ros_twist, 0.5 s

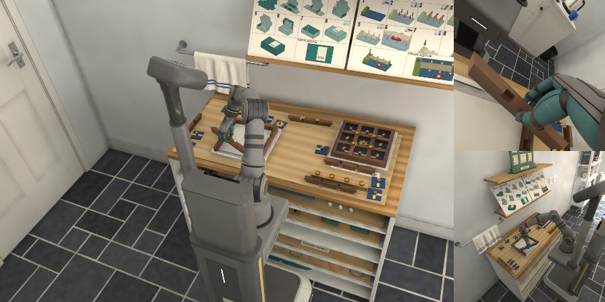R 374 253 101, 14 1 -99, -90 41 -12, 13, tips 12 25 105, 18 50 105, 3 51 105. Base. Camera -837 -463 1341, 63 38 -68, 43 -90 -11

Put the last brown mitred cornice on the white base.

twist: {linear: {x: -0.032, y: -0.048, z: -0.005}, angular: {x: -0.12, y: -0.09, z: 0.64}}
gripper: {position: 0.000}
thumb: {thumb_x: 0.000, thumb_y: 0.000, thumb_z: 0.000}
index: {index_x: 0.000, index_y: 0.000, index_z: 0.000}
middle: {middle_x: 0.000, middle_y: 0.000, middle_z: 0.000}
cmd_vel: {linear: {x: 0.000, y: 0.000}, angular: {z: 0.000}}
